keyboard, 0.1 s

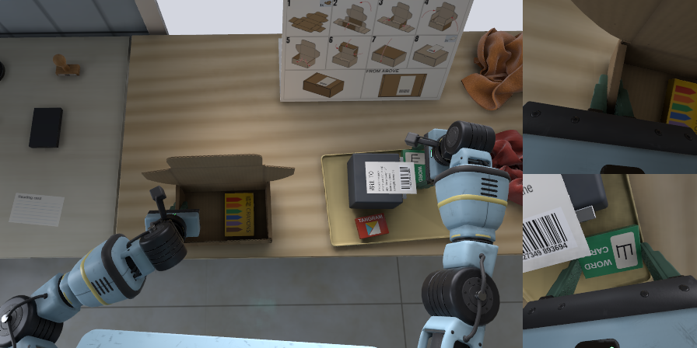R 387 999 297, -13 99 3, 5 -2 100, 88. L -195 989 193, -3 84 53, 100 1 3, 9. Base. Camera 1023, 0 96 27, 100 0 0

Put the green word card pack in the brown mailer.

R> x3 L> x3
